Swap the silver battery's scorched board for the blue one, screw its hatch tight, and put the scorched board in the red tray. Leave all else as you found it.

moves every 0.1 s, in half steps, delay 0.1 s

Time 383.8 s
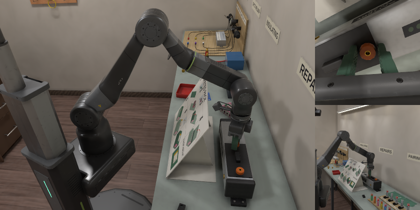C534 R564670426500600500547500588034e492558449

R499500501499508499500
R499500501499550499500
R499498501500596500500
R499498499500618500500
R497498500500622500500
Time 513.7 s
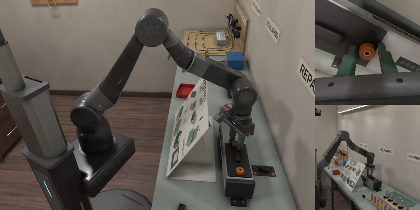C534 R564670427500600500461500592034e492558450

R497498500500404500500
R497498500500382500500
R499498501500378500500
R499498501500378500500
R497498500500378500500
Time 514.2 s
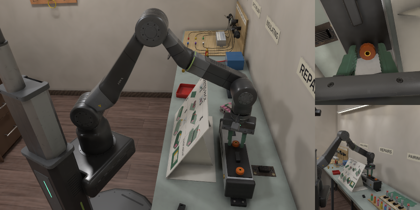C534 R565670427500600500403500526034e491558450

R497498500500378500500
R497498500500378500500
R499498501500378500500
R497498500500378500500
R499500499500376500500
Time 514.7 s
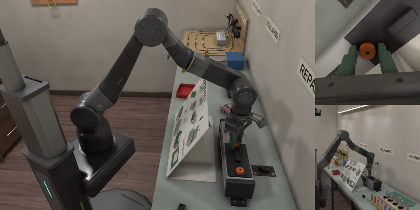C534 R564669427500600500435500424034e491558450

R499500499500376500500
R499498501500378500500
R499498501500378500500
R499498501499378501500
R497498500499378501500
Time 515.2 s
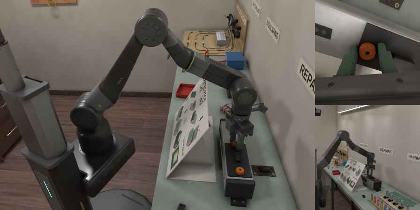C534 R564670426500600500540500408034e491558449

R497498500500378500500
R497498500500378500500
R499498501500378500500
R499498501500376500500
R497498500500376500500
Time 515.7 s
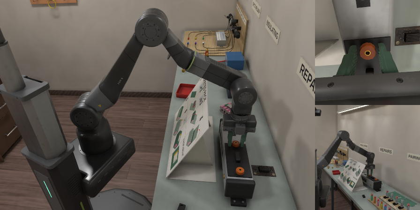C534 R564669427500600500600500496034e491558450

R497500500500378500500
R500498500500378500500
R500498500500386500466
R497498500500428500500
R497500500500472500500
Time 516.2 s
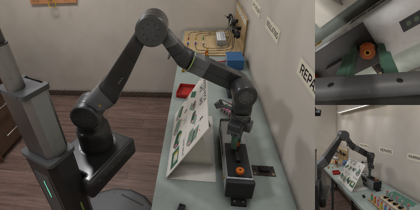C534 R565669426500600500552501585034e491558450

hold
hold
hold
R497498500501508499500
R497498500501550499500
R497498500500596500500
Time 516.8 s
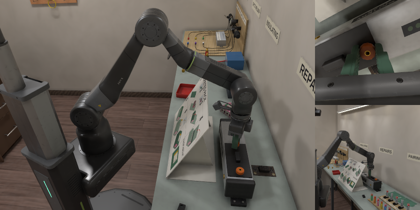C534 R564669427500600500548500588025e491558450

R497498500500618500500
R497498500500622500500
R497498500500622500500
R497498500500622500500
R497498500500624500500
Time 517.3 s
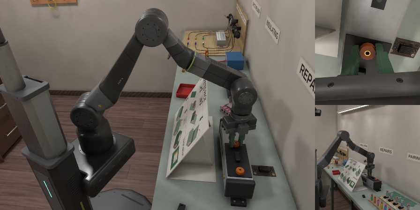C534 R564669427500600500599500517025e491558449

R497498500499624499500
R497498500500622500500
R497498500500622500500
R497498500500622500500
R497498500500622500500
